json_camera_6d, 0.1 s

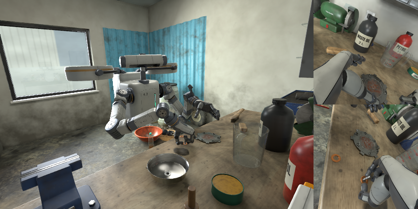R 142 199 793, 7 97 25, 99 -11 12, 8, tips 17 29 106, 18 61 108, 7 44 70, -10 41 62, -21 39 56. L 280 65 901, -17 70 -70, -96 6 28, 96, tips 15 12 123, 21 -106 124, 4 -106 125, -13 -107 122, -28 -104 102. Camera 393, -4 -97 -24
{"right": {"position": [0.142, 0.199, 0.793], "rotation": [-0.146, -0.235, 0.961, 0.987, -0.107, 0.124], "gripper": 0.008, "thumb": [0.017, 0.029, 0.106], "index": [0.018, 0.061, 0.108], "middle": [0.007, 0.044, 0.070], "ring": [-0.010, 0.041, 0.062], "little": [-0.021, 0.039, 0.056]}, "left": {"position": [0.280, 0.065, 0.901], "rotation": [-0.236, -0.714, -0.659, -0.957, 0.055, 0.283], "gripper": 0.096, "thumb": [0.015, 0.012, 0.123], "index": [0.021, -0.106, 0.124], "middle": [0.004, -0.106, 0.125], "ring": [-0.013, -0.107, 0.122], "little": [-0.028, -0.104, 0.102]}}

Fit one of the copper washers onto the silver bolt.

{"right": {"position": [0.142, 0.199, 0.793], "rotation": [-0.146, -0.235, 0.961, 0.986, -0.108, 0.124], "gripper": 0.007, "thumb": [0.017, 0.029, 0.105], "index": [0.018, 0.060, 0.107], "middle": [0.007, 0.044, 0.071], "ring": [-0.010, 0.041, 0.062], "little": [-0.021, 0.039, 0.056]}, "left": {"position": [0.280, 0.065, 0.901], "rotation": [-0.236, -0.715, -0.658, -0.957, 0.055, 0.283], "gripper": 0.096, "thumb": [0.015, 0.012, 0.123], "index": [0.021, -0.106, 0.124], "middle": [0.004, -0.106, 0.125], "ring": [-0.013, -0.107, 0.122], "little": [-0.028, -0.104, 0.102]}}
